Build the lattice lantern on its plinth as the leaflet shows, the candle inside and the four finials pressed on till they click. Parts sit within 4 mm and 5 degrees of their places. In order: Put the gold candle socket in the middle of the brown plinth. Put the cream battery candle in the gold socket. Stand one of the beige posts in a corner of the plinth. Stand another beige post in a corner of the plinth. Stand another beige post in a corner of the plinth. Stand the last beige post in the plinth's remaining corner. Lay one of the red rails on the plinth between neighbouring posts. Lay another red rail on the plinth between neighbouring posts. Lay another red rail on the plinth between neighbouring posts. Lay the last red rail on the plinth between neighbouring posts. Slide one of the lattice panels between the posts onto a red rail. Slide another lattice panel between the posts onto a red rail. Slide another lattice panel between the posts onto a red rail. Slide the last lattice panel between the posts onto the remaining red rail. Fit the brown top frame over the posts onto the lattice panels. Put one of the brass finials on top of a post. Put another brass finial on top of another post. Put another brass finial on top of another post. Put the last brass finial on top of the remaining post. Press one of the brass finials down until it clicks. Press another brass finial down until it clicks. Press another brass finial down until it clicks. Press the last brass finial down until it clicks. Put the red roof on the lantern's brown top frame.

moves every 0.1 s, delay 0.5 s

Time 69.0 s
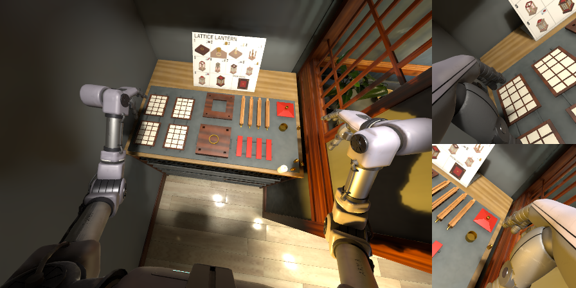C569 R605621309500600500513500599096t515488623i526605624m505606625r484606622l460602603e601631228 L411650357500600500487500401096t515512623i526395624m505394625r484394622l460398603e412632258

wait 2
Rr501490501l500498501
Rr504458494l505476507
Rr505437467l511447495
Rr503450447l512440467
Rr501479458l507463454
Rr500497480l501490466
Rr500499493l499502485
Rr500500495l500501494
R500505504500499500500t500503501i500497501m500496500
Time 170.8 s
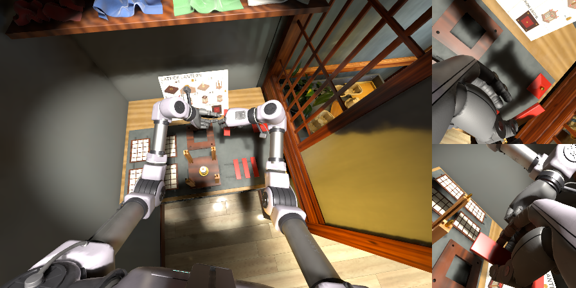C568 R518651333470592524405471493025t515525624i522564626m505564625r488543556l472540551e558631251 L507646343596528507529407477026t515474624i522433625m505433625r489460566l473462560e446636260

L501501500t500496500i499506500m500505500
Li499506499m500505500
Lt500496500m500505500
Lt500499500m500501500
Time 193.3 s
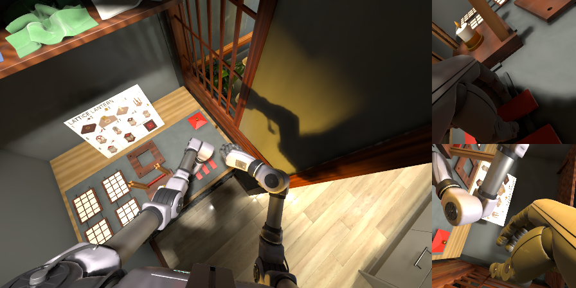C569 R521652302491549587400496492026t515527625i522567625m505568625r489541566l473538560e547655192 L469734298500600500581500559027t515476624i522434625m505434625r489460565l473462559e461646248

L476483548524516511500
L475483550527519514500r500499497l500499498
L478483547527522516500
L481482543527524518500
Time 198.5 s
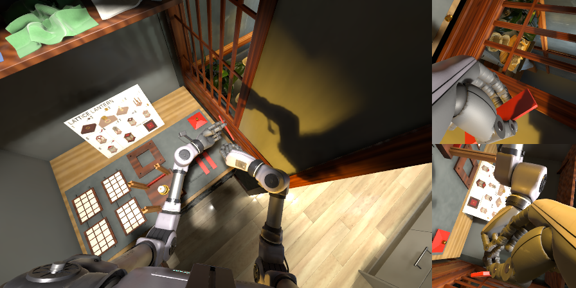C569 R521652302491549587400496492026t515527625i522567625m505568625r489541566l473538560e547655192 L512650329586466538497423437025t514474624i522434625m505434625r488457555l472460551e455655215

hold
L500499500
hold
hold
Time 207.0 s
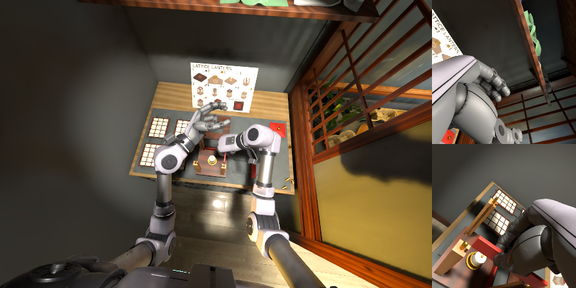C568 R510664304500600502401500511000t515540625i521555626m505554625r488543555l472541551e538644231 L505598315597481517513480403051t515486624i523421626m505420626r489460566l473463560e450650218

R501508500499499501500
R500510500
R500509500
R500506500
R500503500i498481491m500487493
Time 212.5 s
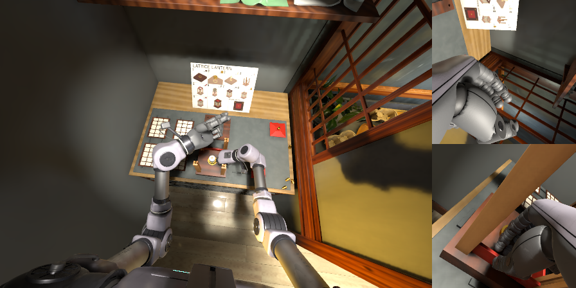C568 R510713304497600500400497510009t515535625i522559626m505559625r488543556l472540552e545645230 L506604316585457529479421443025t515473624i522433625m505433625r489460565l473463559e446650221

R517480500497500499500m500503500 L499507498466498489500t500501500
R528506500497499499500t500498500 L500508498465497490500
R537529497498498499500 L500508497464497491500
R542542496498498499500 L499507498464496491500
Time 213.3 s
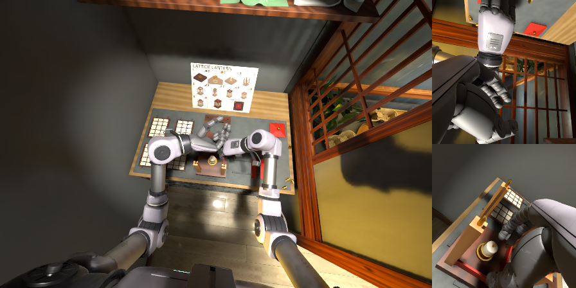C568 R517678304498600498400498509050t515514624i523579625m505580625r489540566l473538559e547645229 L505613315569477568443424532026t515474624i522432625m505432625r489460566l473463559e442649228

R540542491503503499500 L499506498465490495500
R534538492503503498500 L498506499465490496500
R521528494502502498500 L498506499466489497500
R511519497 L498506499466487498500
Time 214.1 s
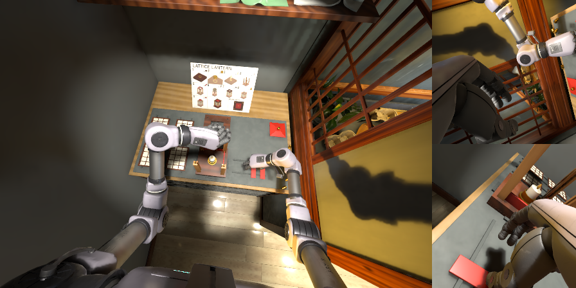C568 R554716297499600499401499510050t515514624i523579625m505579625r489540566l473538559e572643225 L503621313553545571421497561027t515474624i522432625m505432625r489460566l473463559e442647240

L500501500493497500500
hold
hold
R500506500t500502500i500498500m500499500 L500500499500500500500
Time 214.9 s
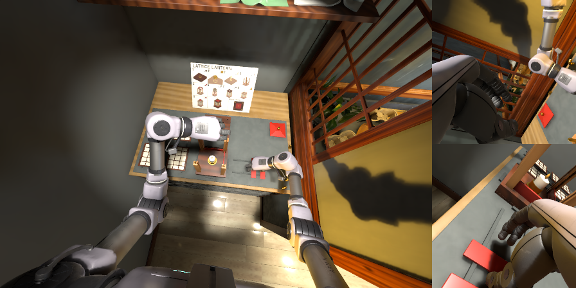C568 R557721296500600500401500511050t515514624i523579625m505579625r489540566l473538559e573643226 L502626312540581543409530529027t515474624i522432625m505432625r489460566l473463559e442644246

R500504500500500500500t500504500i500495500m500495500
R500501501t500504500i500495500m500495500 L500500501
Rt500505500i500495500m500495500
Rt500505500i500495500m500495500
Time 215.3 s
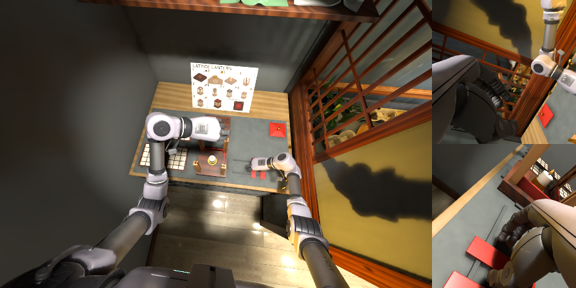C568 R557724296500600500401500511044t515518625i523576625m505577625r489540566l473538559e572642228 L502626312540581542409530529027t515474624i522432625m505432625r489460566l473463559e442644246

Rt500500499i500495500m500495500
Rt501505498i500498499m500498499
Rt501514497i500496499m500496498r500500497l500500498
R500497500t502522495i500493498m500494497
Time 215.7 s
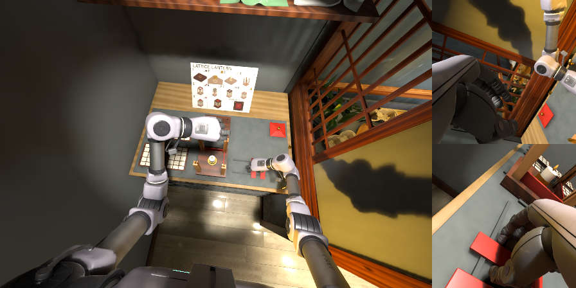C568 R557728296500600500401500512031t515523625i522569625m505570625r489540566l473538559e572642230 L502626312540581543409530529027t515474624i522432625m505432625r489460566l473463559e442644246

R500492500t502521495i499491498m500492497r500500497l500500497
R499483501502497501500i499489496m500490496r500500497
R497475502504493501500m500489496r500500497l500500498
R492470505509486501500i499489497r500500497l500500498
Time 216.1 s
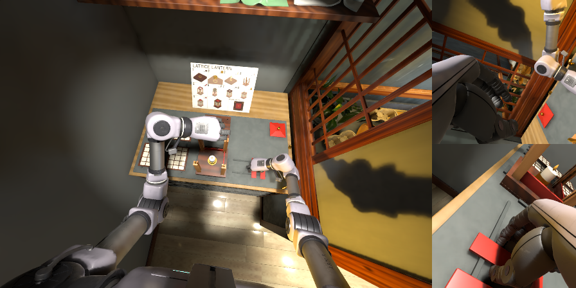C568 R557728296500600500401500512027t515523624i522566625m505566625r489540566l473538559e572642230 L502626312540581543409530529027t515474624i522432625m505432625r489460566l473463559e442644246

R487469508514479502500t502520494m500490497r500501497l500500498
R484468510518474503500
R483469512520471503500r500501497l500501498
R483471511521470502500
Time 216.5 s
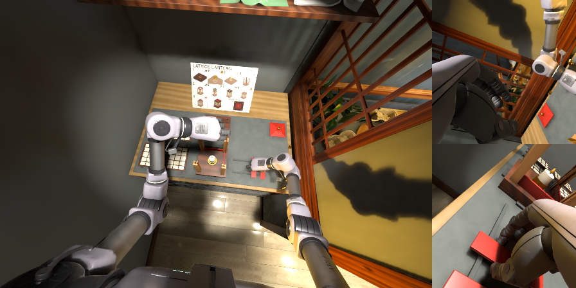C568 R557724297499600501401499510025t515527624i522567625m505567625r489540562l473538556e572642228 L502626312540581542409530529027t515474624i522432625m505432625r489460566l473463559e442644246

R483471511523471501500
R484471511524471500500r500501499l500501499
R483470512524471500500
R483470512524472499500
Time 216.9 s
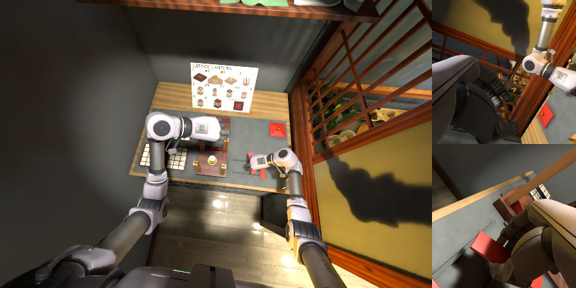C568 R552710301494598521402498480025t515527624i522566625m505566625r488541558l473538554e571644224 L502626312540581542409530529027t515474624i522432625m505432625r489460566l473463559e442644246

R484470511525472498500
R484471511525473497500
R484470512526473497500
R484469512526474496500
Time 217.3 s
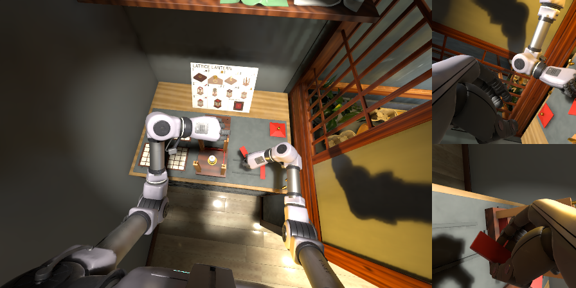C568 R544697306478585547420512441025t515527624i522566625m505566625r488542556l473539552e569645224 L502626312540581542409530529027t515474624i522432625m505432625r489460566l473463559e442644246

R484469512526475495500
R483468512527475494500
R484468512527475493500
R484468511527476492500
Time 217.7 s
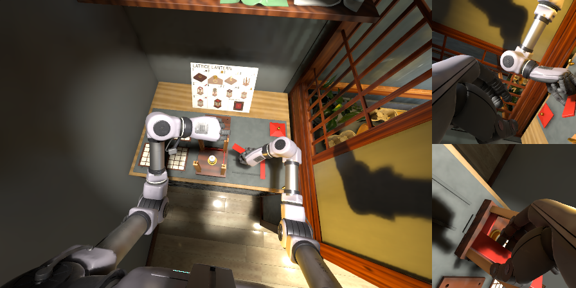C568 R535683312456565562451540423025t515527624i522566625m505566625r488542556l472539552e565645225 L502626312540581542409530529027t515474624i522432625m505432625r489460566l473463559e442644246

R483466511528477491500
R483466511528478490500
R484465511529478489500
R484466510528479489500
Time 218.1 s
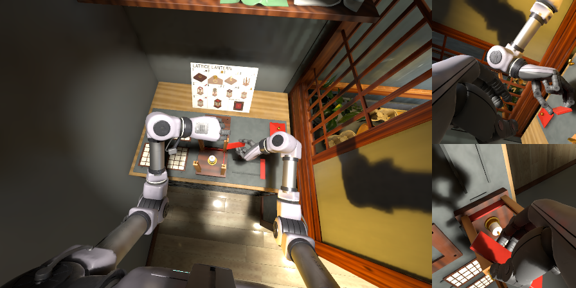C568 R529670317438547563481569430025t515527624i522566625m505566625r488542556l472539552e561645227 L502626312540581543409530529027t515474624i522432625m505432625r489460566l473463559e442644246

R483465508528480488500
R484466507526481488500
R485469505524482488500
R489477503519487491500
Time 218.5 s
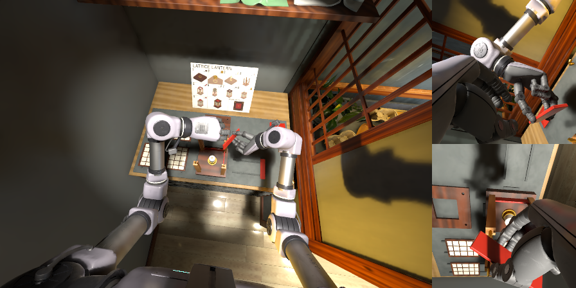C568 R521655321421531553512593464025t515527624i522566625m505566625r488542556l472539552e555645230 L502626312540581543409530529027t515474624i522432625m505432625r489460566l473463559e442644246

R493485501513492494500
R497493500506496497500
hold
hold
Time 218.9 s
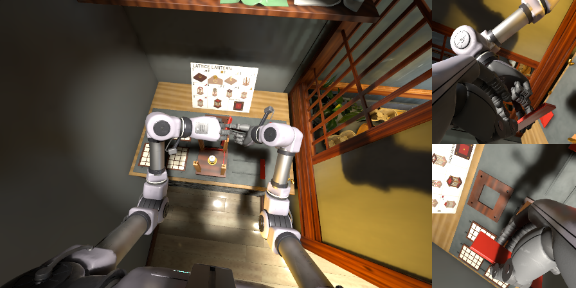C568 R512637325411527536535592519025t515527624i522566625m505566625r488542556l472539552e548643233 L502626312540581543409530529027t515474624i522432625m505432625r489460566l473463559e442644246

hold
L502505503t500496500i500503500m500504500
L504510506t500495500i500504500m500505500
R500500500 L506513508500501501500t500495500i500504500m500506500
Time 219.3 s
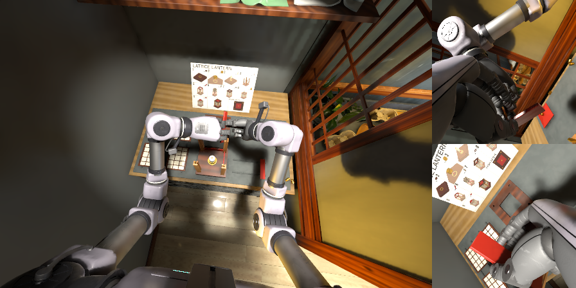C568 R509630326409530529540581542025t515527624i522566625m505566625r488542556l472539552e544643234 L502626312540581543409530529027t515474624i522432625m505432625r489460566l473463559e442644246

L507513508t500496500i500505500m500506500
L505510506t500496500i500505500m500506500
L502505503t500496500i500505500m500506500
Lt500496500i500505500m500506500
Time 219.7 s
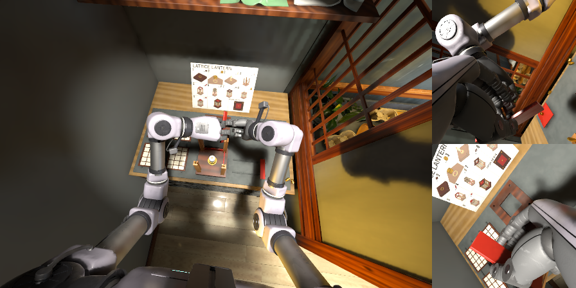C568 R509630326409530529540581542025t515527624i522566625m505566625r488542556l472539552e545643234 L502627313540581543409530529025t515473624i522433625m505433626r489460566l473463559e442644246

Lt500496500i500505500m500506500
Lt500496500i500505500m500501499
L500501500t501500500i500505500
Lt501494498i500502499m500506498
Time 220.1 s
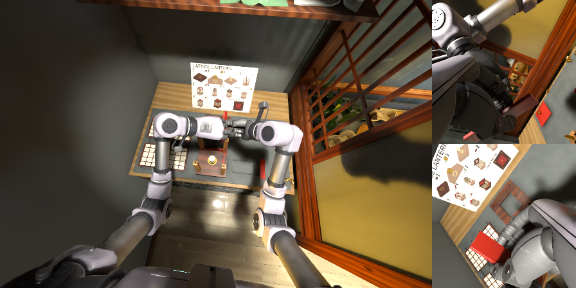C568 R509630326409530529540581542025t515527624i522566625m505566625r488542556l472539552e544643234 L504632316540582542409529530011t515466624i522440625m505442626r489460566l473463559e445644246

Lt502482493i499508496m500512495r500500498l500500498
Lt503471487i499512494m500516492r500500497
Lt504469486i499514494m500516491l500500497
Rt501515496i499492498m500492497r500501500l500501499 Lt504471486m500516491r500500497
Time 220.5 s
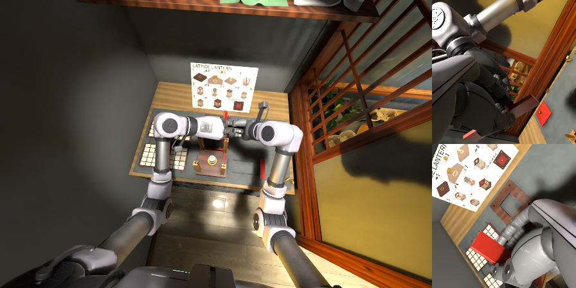C568 R508630326409530529540581542025t515527624i522566625m505566625r488542556l472539552e544643234 L505632316540581542409529530004t515464625i521445626m505445626r489460566l473463559e445644246

R500499500t500505499i500497499m500497499r500501500l500500499 L500499500r500500497l500500498
Rt500499500i500501500m500501500r500499500l500499500 Ll500500498
R500499500r500499500l500499501 L500499500i499514493r500500497l500500498
Ri500501500m500501500
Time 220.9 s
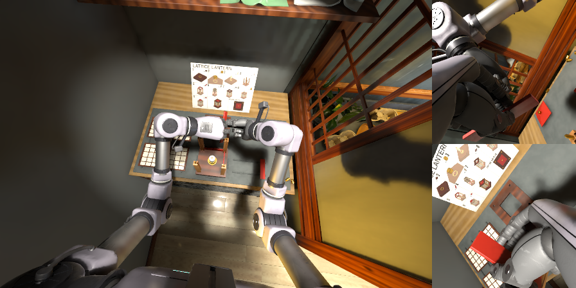C568 R508630326409530529540581542025t515527624i522566625m505566625r488542556l472539552e544643234 L505633316540581542409529530000t515462624i521447625m505446626r489460563l473463558e445644246

Rt500499500i500501500m500501500 Lr500499497l500499498
R501500500t500497500i500503500m500503500
R506499498t500493500i501506500m500506500r500499503l500500502
R512499496499501500500t500491500i501509500m500509500r500499505l500499505 Li499515493r500499499l500499498
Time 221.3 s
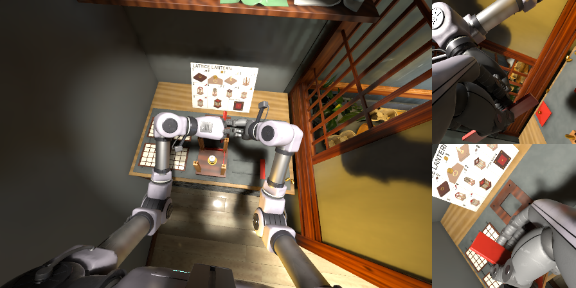C568 R508630326409530529540581542028t514525625i522568625m505568626r488542556l472539551e544643234 L505632316540581542409529530000t515461624i521446625m505446626r489460560l473463555e445644246

R519502493494505503500t501492500i501508500m500508500r500500506
R523506491488509507500r500499506l500499504 L499501500500500501500
R523514489481515510500r500499505l500499503 L494507499497500503500
R521521488476519512500 L487514498493500505500
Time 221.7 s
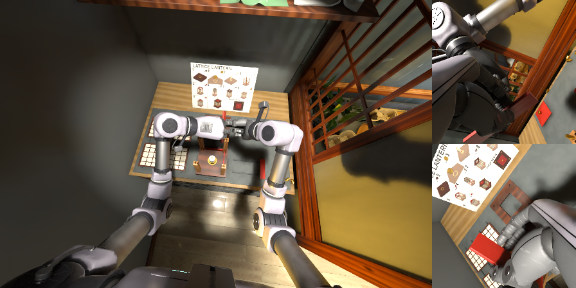C568 R509629326409530529540581542032t514523624i523570625m505570626r488542556l473539552e544643235 L505632316540581542409529530000t515461624i521446625m505446626r488459557l473462553e445644246

R518524488473522513500 L476524495488498509500
R517524489472524513500r500500501l500500501 L467533493483496513500
R515524489473524513500 L461539492480495515500
R515524488472525512500 L459540492479494516500
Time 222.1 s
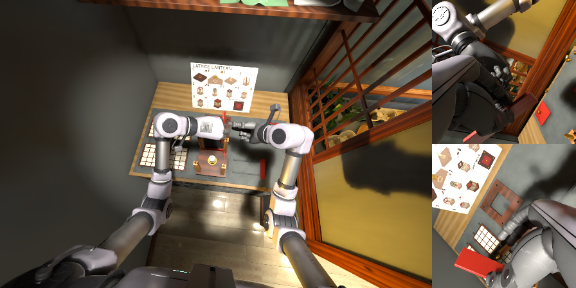C568 R518631322410528535538589527050t515514625i523579625m505579626r489540563l473538557e554643233 L504633316539582542409528530000t515461624i521446625m505446626r488458556l472461551e445644246

R515523488472526511500 L463537492482494514500
R515522489473526510500 L471532493487494511500
R515523488473526509500 L482523495492496507500
R515521489474527509500 L493513498496499504500
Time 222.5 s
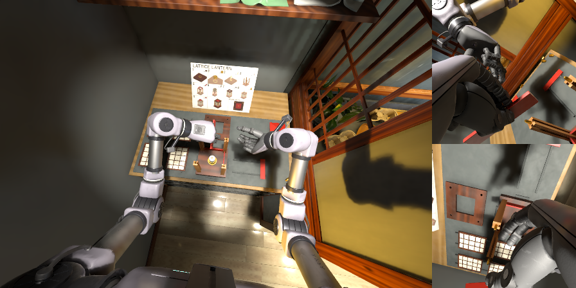C568 R526641318420528553520596479050t515514624i523579625m505579626r489540566l473537559e562644229 L492645313524594524404519521000t515461624i521446625m505446626r488458556l472461551e437644247

R514520489474527508500 L498506500
R514521489474527507500
R514521489474528506500
R515521490474529505500
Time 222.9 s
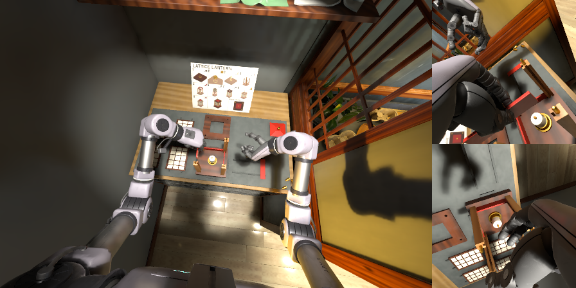C568 R533652313439542567487578439050t515514624i523579625m505579626r489540566l473537560e567644225 L476661309505600502401504509000t515461624i521446625m505446626r488458556l472461551e427644246

R514520490475529505500
R514520490475530504500
R514520490475530503500
R514520490476530503500
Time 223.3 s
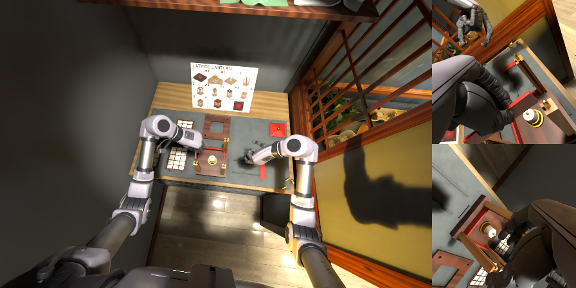C568 R540663308462564567450547427050t515514624i523579625m505579626r489540566l473537560e571644222 L475663308502600500400502509000t515461624i521446625m505446626r488458556l472461551e427644245

R515520490476531502500
R515519490477530501500
R515519491477530501500
R513517492479528501500
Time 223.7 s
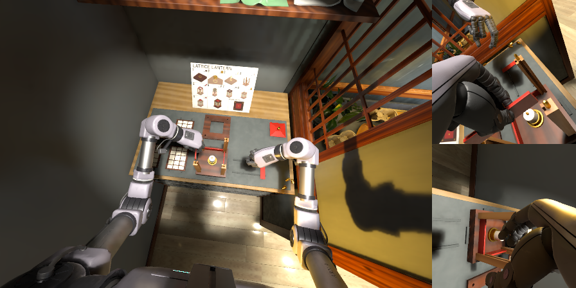C568 R547671304481582553422520441050t515514624i523579625m505579626r489540566l473537560e575644220 L475663308502600500400502509000t515461624i521446625m505446626r488458556l472461551e427644245

R510513494485521500500
R507509496491514499500
R503504498495507500500
hold
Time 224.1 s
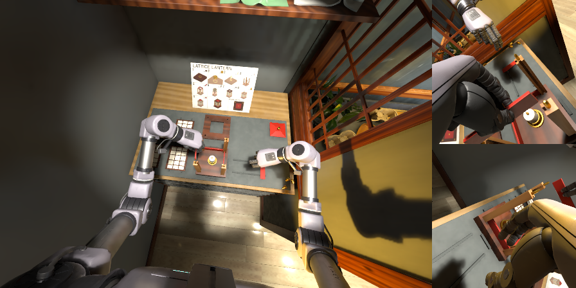C568 R555682298498598521401501485050t515514624i523579625m505579626r489540566l473537560e578643218 L475663308502600500400502509000t515461624i521446625m505446626r488458556l472461551e427644245

hold
R500500500
hold
L500500500500501499500
